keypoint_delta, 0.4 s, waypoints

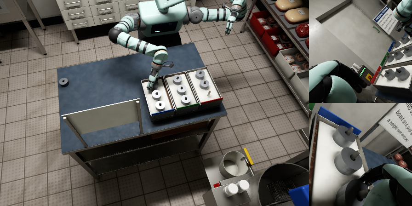R -3 1134 784, -1 100 1, -51 0 -86, 61, tips 13 2 104, 18 76 105, 3 76 106. L 440 959 1051, -13 90 -42, 29 44 85, 24, tips 12 -21 105, 18 -57 105, 4 -57 105. Base. Camera 2075, 0 87 50, 100 0 0

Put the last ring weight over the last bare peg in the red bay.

R496455500502500504497500497t500499500i500501500m500501500 L500500500499498496501502504t500499500i500500500m500500500 B500500500
